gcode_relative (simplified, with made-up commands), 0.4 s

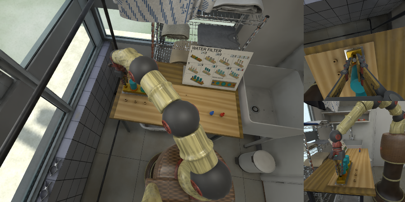R 665 442 116, 0 0 -100, 96 -27 0, 12. Base. Camera 43 201 1069, 44 2 -90, 5 -100 0

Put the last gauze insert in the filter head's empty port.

G91 G1 X0.0 Y2.7 Z-6.4 A0.0 B0.0 C0.0 S0.4
